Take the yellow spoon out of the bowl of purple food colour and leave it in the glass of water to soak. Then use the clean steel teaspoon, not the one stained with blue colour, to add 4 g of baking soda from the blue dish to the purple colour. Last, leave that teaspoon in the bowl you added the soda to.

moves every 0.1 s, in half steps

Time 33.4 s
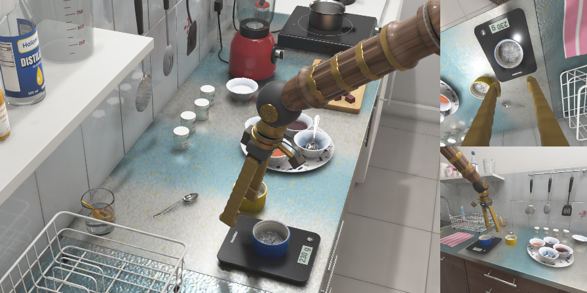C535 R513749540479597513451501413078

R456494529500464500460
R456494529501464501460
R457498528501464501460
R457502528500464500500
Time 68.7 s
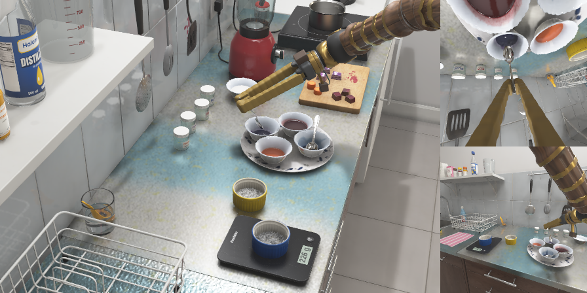C535 R517743643416552483519499402004

R484534496509502464500
R489534497506502467500
R493534499506500470500
R493534499506500470500
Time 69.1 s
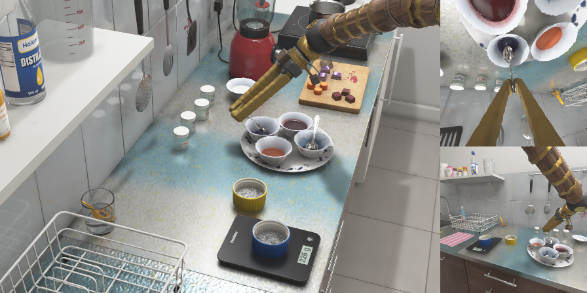C535 R515750643431572487519500402004

R496534499505500472500
R496532499505500474500
R499530499506500476500
R499522499505500480500
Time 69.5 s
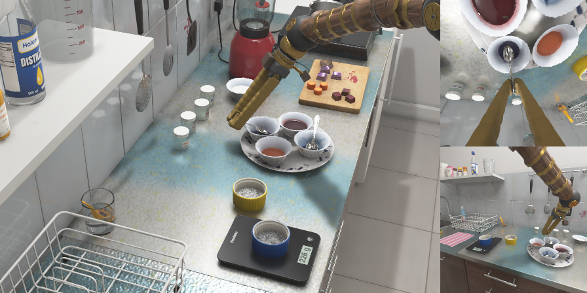C535 R514758643447584490519500402004

R497512500503502489518
R499506501500502494500
R500502500500500497500
hold
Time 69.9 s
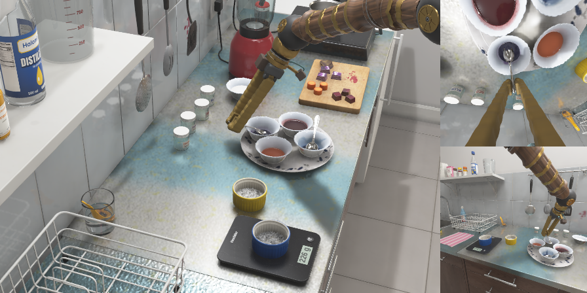C535 R514760643452587491518500402010

hold
hold
hold
hold
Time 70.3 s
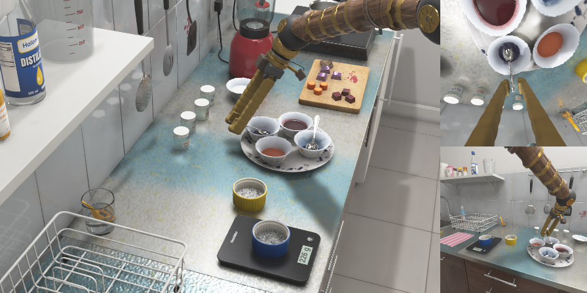C535 R514759643452587491518500402024

hold
hold
hold
hold
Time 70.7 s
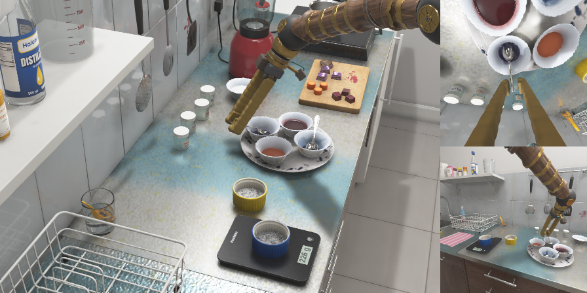C535 R514759643452587491518500402024

R503490500
R507478498
R513460493500502500500
R517448483500506500500
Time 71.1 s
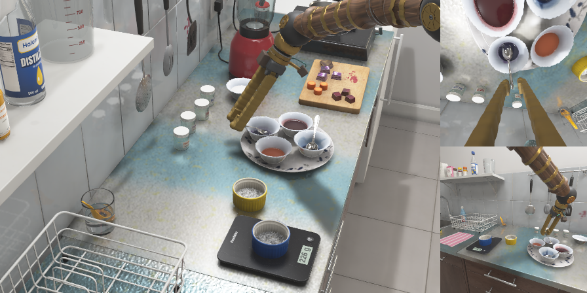C535 R515755642452587491518500402024

R519442463500512497500
R518446443498516496500
R515456423497522494500
R515468409497526494500
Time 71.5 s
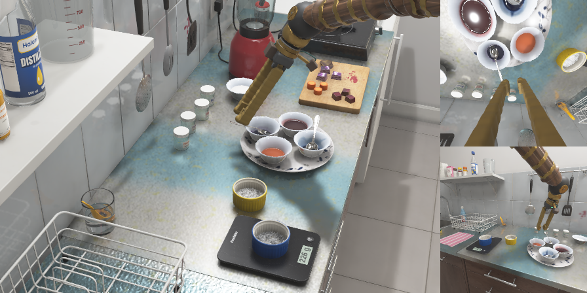C535 R519744631453588497505499400024

R514480403497526494500
R516488402496526493540
R516498402496526493540
R514504401497526492540
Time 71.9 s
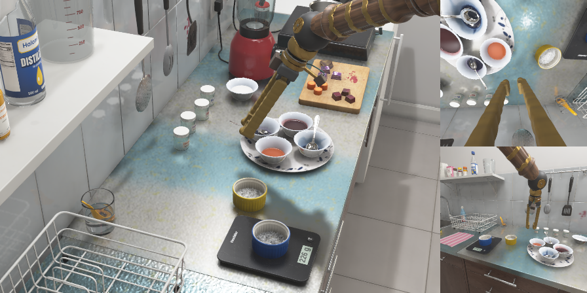C535 R522741609456590505485498401024

R516508399496526493540
R516508399496526493540
R516508399496526493540
R516508399496526493540
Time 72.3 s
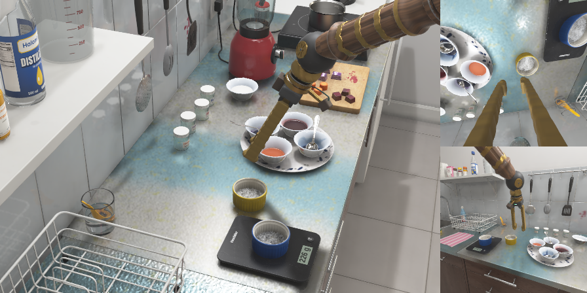C535 R526743587462592512464497407047

R517508401496526493540
R517510401496526493540
R516510399497526494540
R516508399497526494538
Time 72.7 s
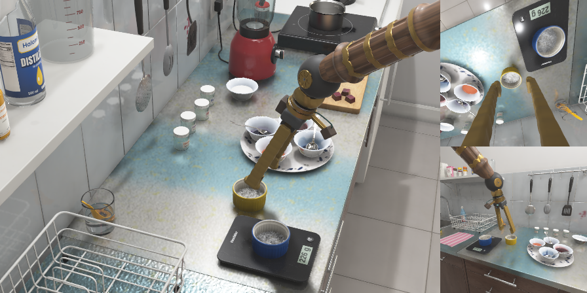C535 R529746565469593518446498416083

R514508401494528494500
R514508401494528494500
R516508399494526494500
R517508401494526494500
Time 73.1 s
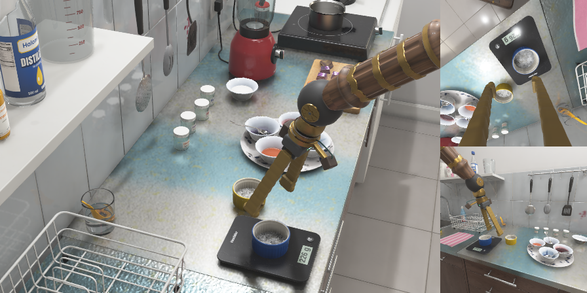C535 R533747543476595522430499429112

R515508412494524494500
R512508426494520494500
R508504447496514496500
R505502469497508497500
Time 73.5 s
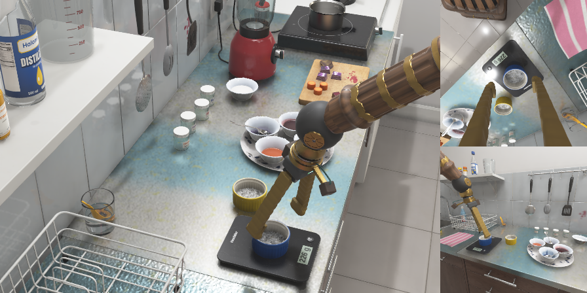C535 R536749527483596523420501440112

R502502486497504500500
R501500496497502500500
hold
R500500500
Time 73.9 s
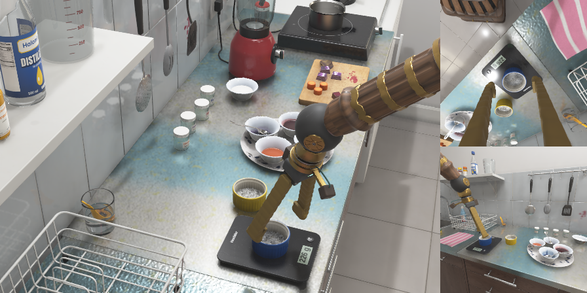C535 R536749525484596523419500442112

R500502500
R496512502
R494524503
R493540507
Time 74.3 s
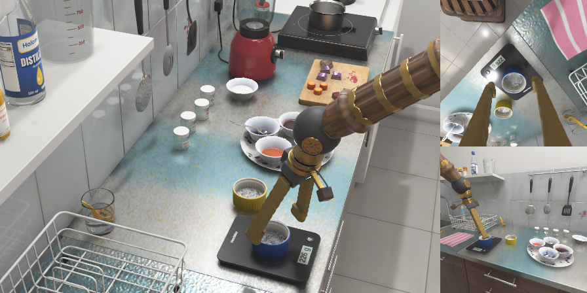C535 R535752525484596523419500442112

R490550510
R490552510
R493542510
R496528507
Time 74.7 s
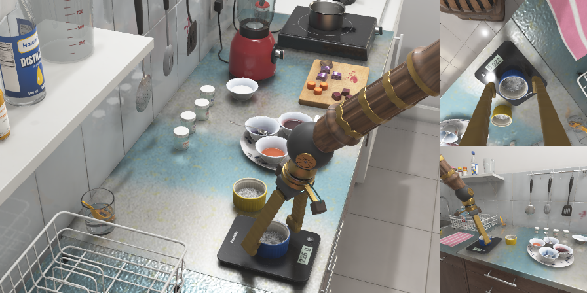C535 R533762527484596522419500442112

R496516504
R497508503
hold
hold
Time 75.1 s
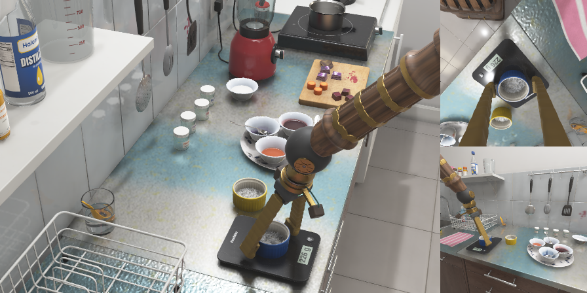C535 R533765528484596523419500442112

hold
R501500499500500500463
hold
hold
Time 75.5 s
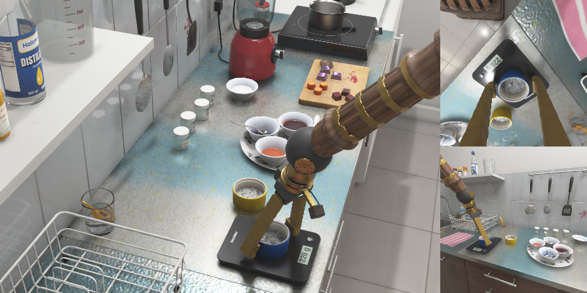C535 R533765528484596523419500442112

hold
hold
hold
hold
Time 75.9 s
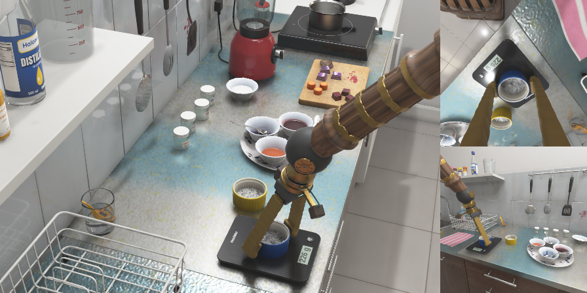C535 R533765528484596523419500442096

hold
hold
hold
hold
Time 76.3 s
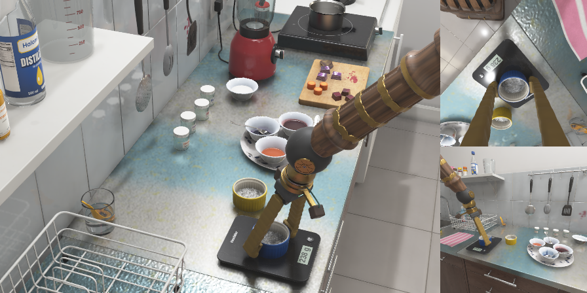C535 R533765528484596523419500442094

hold
R500494500
R500488500
R506474506
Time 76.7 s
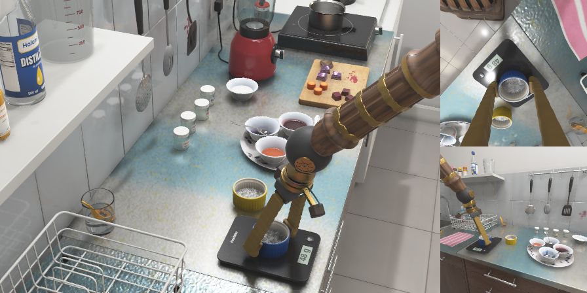C535 R533764528484596523419500442094

R515460517
R531452532
R549458547
R564472561500500500500
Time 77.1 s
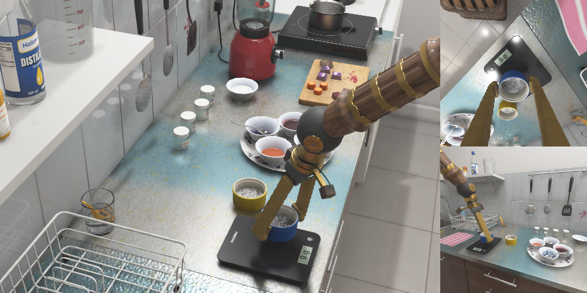C535 R539755535483596522419499441094

R574486570
R577496573
R577500573
R573508569
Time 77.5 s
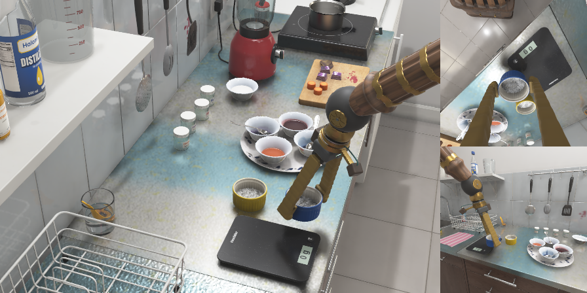C535 R556754550482596521419498441094

R565522562
R552538550
R541550536
R526552525
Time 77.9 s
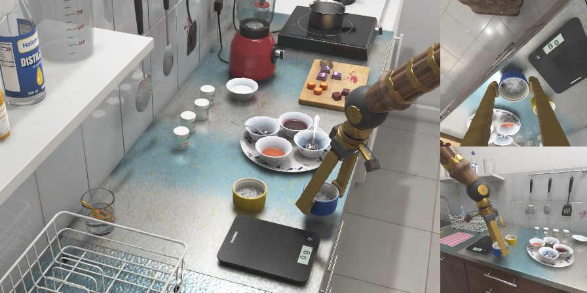C535 R567761561483596521419499441094

R516544515
R509532505
R503516500
R500508500500500500518
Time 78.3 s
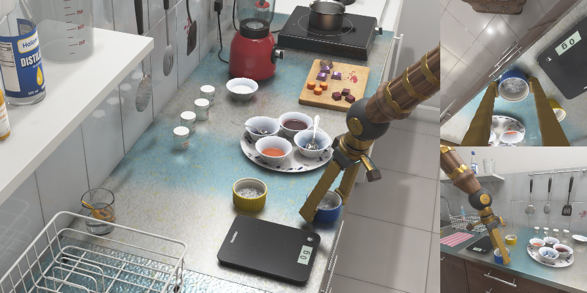C535 R569769563484596522419500442094

hold
hold
hold
hold
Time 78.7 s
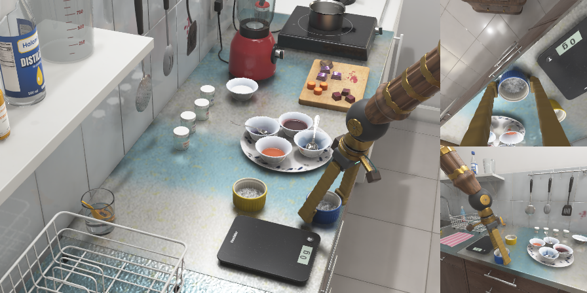C535 R569769563484596522419500442103

hold
hold
hold
hold
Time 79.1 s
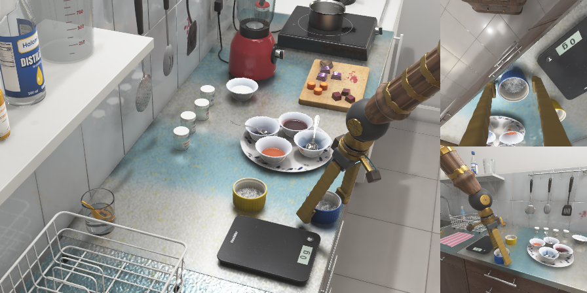C535 R569769563484596522419500442112

hold
R501490499
R504480496
R505464491
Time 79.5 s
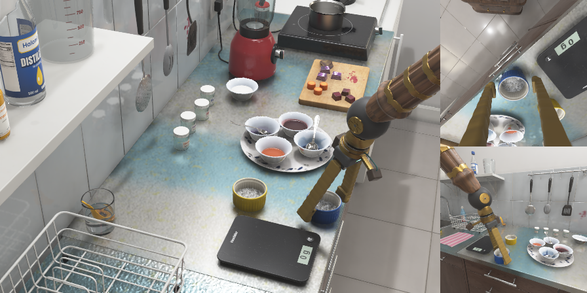C535 R570767563484596522419500442112

R508446488
R511430486
R514418483
R512412481
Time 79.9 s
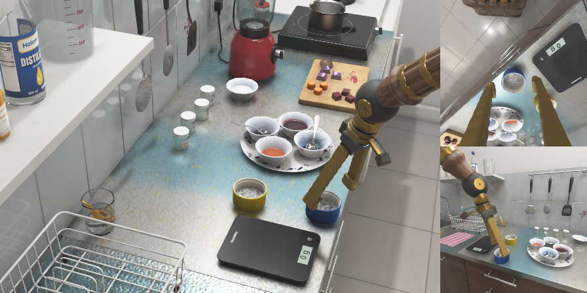C535 R572753560483596522419500442112

R511414483
R510426487
R507438490
R506458494
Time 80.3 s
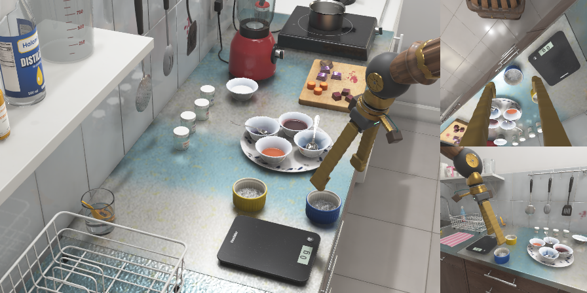C535 R574736557483596522419500442112

R504476496
R501488499
hold
hold
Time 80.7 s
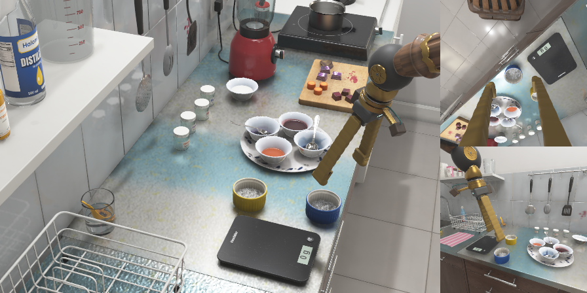C535 R575733556484596522419500442112

hold
hold
hold
hold
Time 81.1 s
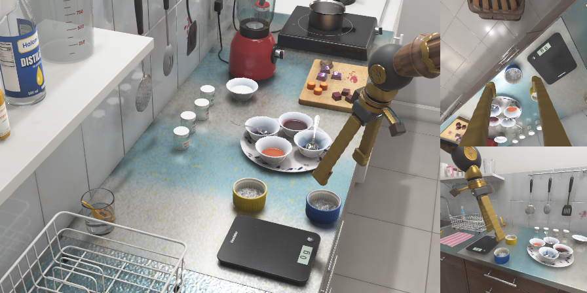C535 R575733556484596522419500442112

hold
hold
hold
hold
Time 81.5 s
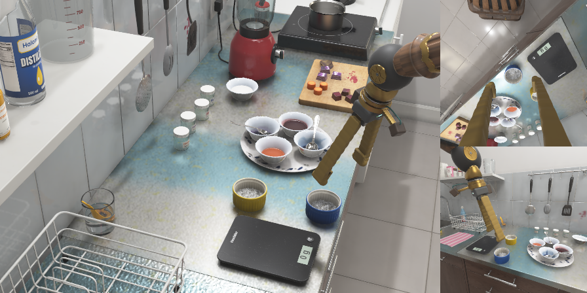C535 R575733556484596522419500442112

hold
hold
hold
hold
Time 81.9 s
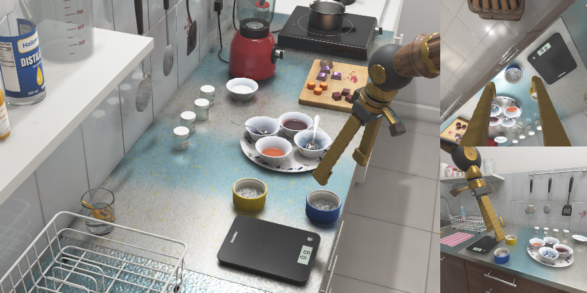C535 R575733556484596522419500442112

done
